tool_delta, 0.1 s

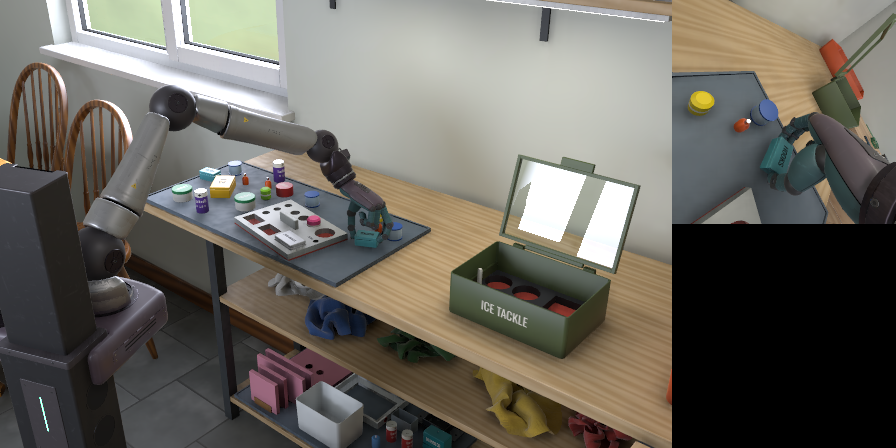R 55 841 1631, -5 98 -17, 96 0 -27, 50, tips 15 13 125, 24 78 125, 6 78 125, -10 40 64, -21 39 58. Base. Camera 879, -1 44 90, 100 2 0

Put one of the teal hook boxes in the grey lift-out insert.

R494477471499502512485t501512499i499493500m500492499r500500497l501500497
